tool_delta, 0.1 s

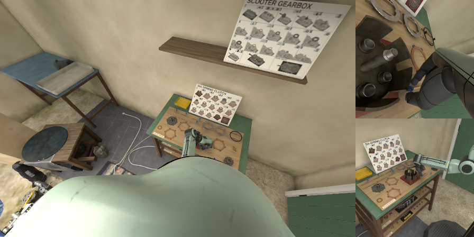R 231 941 381, 14 94 -32, 92 0 39, 9, tips 20 37 149, 21 76 151, 8 52 90, -13 48 80. Base. Camera 986, 0 81 59, 100 0 0

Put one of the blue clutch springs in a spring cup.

R501500502500500500501t500500500i500500500m500500500r500500499 B500500500
